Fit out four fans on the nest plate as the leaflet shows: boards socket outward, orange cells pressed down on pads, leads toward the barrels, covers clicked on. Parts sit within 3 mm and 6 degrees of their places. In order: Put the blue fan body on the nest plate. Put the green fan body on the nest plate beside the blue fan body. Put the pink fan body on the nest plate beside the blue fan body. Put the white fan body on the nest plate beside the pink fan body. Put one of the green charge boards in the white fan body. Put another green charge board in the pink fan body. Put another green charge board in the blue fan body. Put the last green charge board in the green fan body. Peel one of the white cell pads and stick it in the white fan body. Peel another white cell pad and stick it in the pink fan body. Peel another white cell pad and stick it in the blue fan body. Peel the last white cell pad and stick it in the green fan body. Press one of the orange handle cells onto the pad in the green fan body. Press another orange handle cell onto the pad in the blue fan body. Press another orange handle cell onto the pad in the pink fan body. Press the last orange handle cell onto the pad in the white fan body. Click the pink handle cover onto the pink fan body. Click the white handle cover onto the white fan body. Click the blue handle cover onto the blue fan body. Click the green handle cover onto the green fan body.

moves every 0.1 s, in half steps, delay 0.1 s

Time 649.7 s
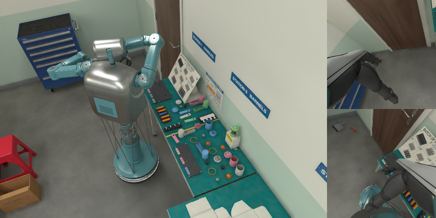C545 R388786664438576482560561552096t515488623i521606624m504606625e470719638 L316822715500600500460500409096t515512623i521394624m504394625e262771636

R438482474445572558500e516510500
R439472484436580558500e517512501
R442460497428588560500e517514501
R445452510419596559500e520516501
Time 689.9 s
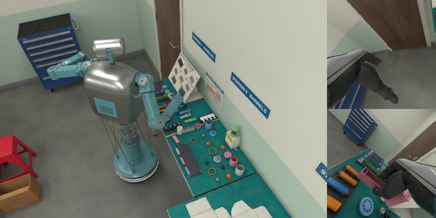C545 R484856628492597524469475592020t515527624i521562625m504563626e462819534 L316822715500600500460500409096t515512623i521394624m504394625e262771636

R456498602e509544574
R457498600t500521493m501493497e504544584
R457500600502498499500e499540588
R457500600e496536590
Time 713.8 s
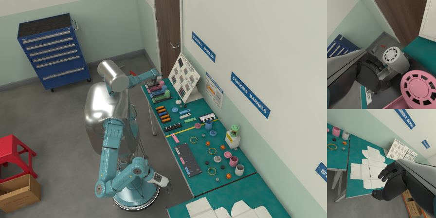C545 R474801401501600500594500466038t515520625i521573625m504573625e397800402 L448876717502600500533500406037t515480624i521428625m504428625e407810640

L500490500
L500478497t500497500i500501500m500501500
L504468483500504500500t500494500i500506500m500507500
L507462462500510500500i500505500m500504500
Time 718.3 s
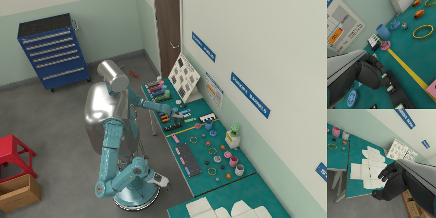C545 R474801401501600500594500466038t515520625i521573625m504573625e397800402 L503874577500600500405500469018t515470624i521437625m504437625e415830605

Li500505500m500505500
Lt500496500i500506500m500505500
Li500506500m500505500
Lt500497501i500506500m500505500
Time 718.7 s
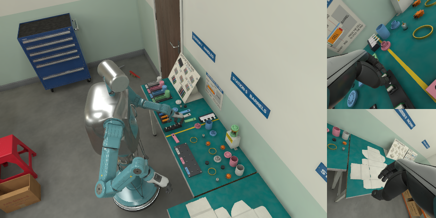C545 R474801401501600500594500466038t515520625i521573625m504573625e397800402 L503874577500600500405500469007t515465624i521443626m504443625e415830605

Lt500499501i500502500m500505500
Lt501498499i500503498m500501499
Lt501493497i500505497m500501498
Lt501489496i499508497m500502498
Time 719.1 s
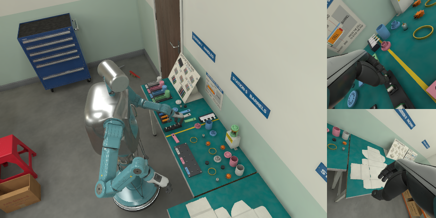C545 R474801401501600500594500466038t515520625i521573625m504573625e397800402 L503874577500600500405500469005t515465625i521445626m504445626e415830605

Lt501490497i499507498
Lm501504499
Li499508497
hold
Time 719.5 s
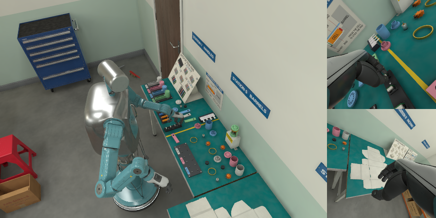C545 R474801401501600500594500466038t515520625i521573625m504573625e397800402 L503874577500600500405500469003t515463624i521445626m504445625e415830605

hold
L500486500
L497472503
L490462519e497492527
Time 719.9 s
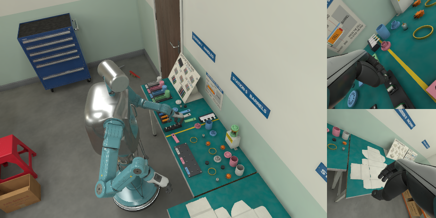C545 R474801401501600500594500466038t515520625i521573625m504573625e397800402 L503873577500600500405500469003t515464624i520446626m505446626e415830606

L480460541
L468466567
L457478588
L452488597
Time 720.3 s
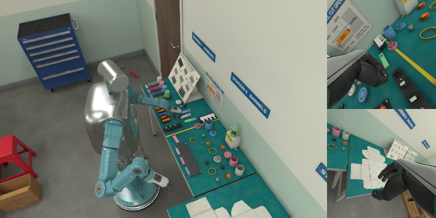C545 R474801401501600500594500466038t515520625i521573625m504573625e397800402 L497865588501600500405501469003t515464624i520446625m505446626e408827618

L450496599
L450498599
L450498599
L450500599e438438569
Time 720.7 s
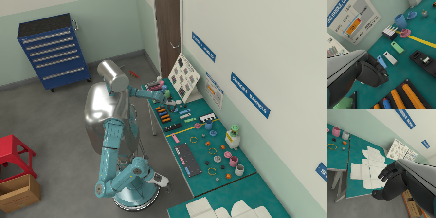C545 R474801401501600500594500466038t515520625i521573625m504573625e397800402 L486864609501600500405501469003t515464624i520446625m505446626e394818633

L450502599
L450500599
L450500599
L450500599
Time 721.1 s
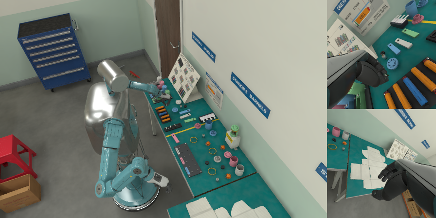C545 R474801401501600500594500466038t515520625i521573625m504573625e397800402 L476864630501600500405501469003t515464624i520446625m505446626e381803645

L450500599
L450500599
L452500597
L450500599
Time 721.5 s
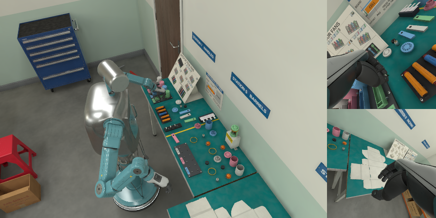C545 R474801401501600500594500466038t515520625i521573625m504573625e397800402 L466864648501600500405500469003t515464624i520446625m505446626e375791650

L450500599501500502500e482448513
L450500599e480466504
L450500599e483484499
L450500599t500491497i500507498m500503498e486496496
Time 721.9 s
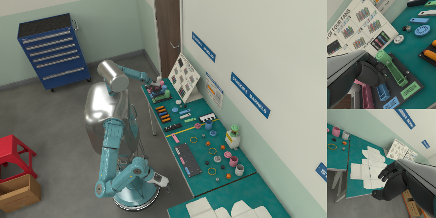C545 R474801401501600500594500466038t515520625i521573625m504573625e397800402 L454864672500600500405500469003t515464624i520446625m505446626e369779653

L449500600e484518487
L449500600e491540484
L450502599
L452506597
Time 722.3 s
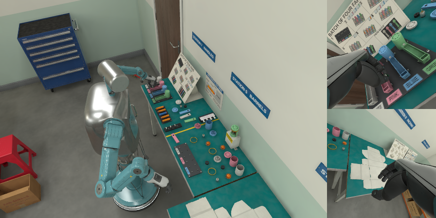C545 R474801401501600500594500466038t515520625i521573625m504573625e397800402 L443863693500600500405500469003t515463624i521446626m505445625e368785650

L454510590
L465516567
L477522541
L490516519
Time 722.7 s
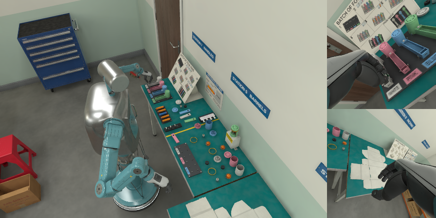C545 R474801401501600500594500466038t515520625i521573625m504573625e397800402 L435865708501600499405500469003t514463624i521446626m505445625e373791650

hold
L498500501
hold
hold
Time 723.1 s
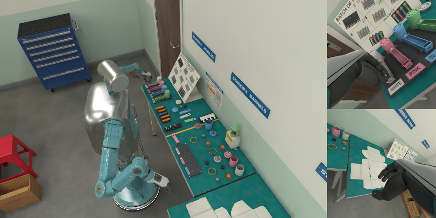C545 R474801401501600500594500466038t515520625i521573625m504573625e397800402 L434867711500600500405500469003t514463624i521446626m505445625e376792650

hold
L501502502
L504504502497502500500
L504506502496504501500
L503508500
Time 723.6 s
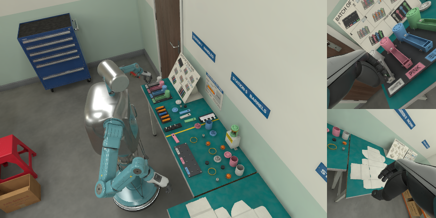C545 R474801401501600500594500466038t515520625i521573625m504573625e397800402 L434868711500600499405500470003t514463624i521446626m505445625e377793650

L500510500
L500510500t502491497i500506497
L500512500
L500500500
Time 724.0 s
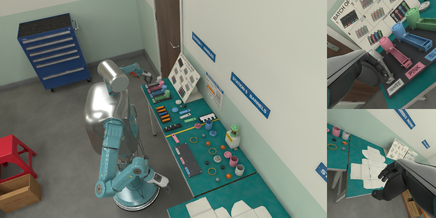C545 R474801401501600500594500466038t515520625i521573625m504573625e397800402 L435869711500600498404499471003t515464624i521446625m505446625e380794650

hold
L498494501
hold
L500500500
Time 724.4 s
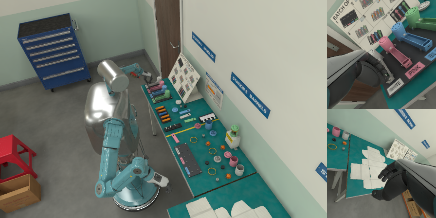C545 R474801401501600500594500466038t515520625i521573625m504573625e397800402 L434869711499600498404499471003t515463624i522446625m505445625e380794650

hold
hold
L499498498
L499496498
L498498501
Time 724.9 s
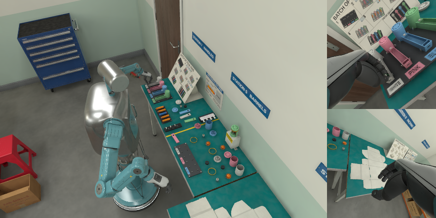C545 R474801401501600500594500466038t515520625i521573625m504573625e397800402 L434869711500600498404499471003t515463624i522446625m505445625e379794650

L498502501
L500508500
L499510498
L500510500
